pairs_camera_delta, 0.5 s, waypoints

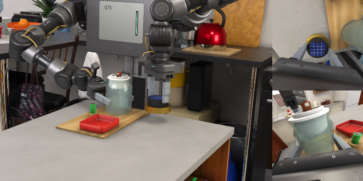R -59 33 1601, 66 37 -65, -74 15 -66, 93. L 74 20 1531, -3 97 25, -56 -22 80, 69. Camera 1363, 3 -97 -25

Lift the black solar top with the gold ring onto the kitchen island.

R: position x=+0 y=+0 z=+0 rotation rx=-0.4 ry=-0.4 rz=+0.3 grip=-11 | L: position x=-2 y=+53 z=+14 rotation rx=-0.4 ry=-0.8 rz=-0.1 grip=-9
